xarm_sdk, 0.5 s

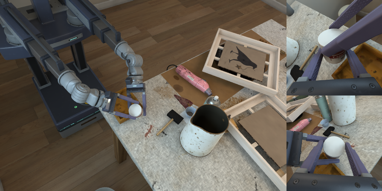R 780 94 118, 51 73 -45, 66 -67 -33, 59. L 781 112 72, 68 -35 -64, -63 -73 -28, 56. Camera 1154 -191 873, -45 39 -81, 57 82 8
right.set_servo_cartesian([780.3, 93.6, 118.0, -143.3, -56.0, 13.2])
right.set_gripper_position(627)
left.set_servo_cartesian([780.6, 112.3, 72.3, -156.6, -45.8, -58.1])
left.set_gripper_position(593)

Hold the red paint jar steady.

right.set_servo_cartesian([780.8, 95.0, 119.2, -150.5, -59.4, 28.2])
right.set_gripper_position(525)
left.set_servo_cartesian([780.3, 110.7, 71.6, -162.3, -47.4, -62.0])
left.set_gripper_position(485)
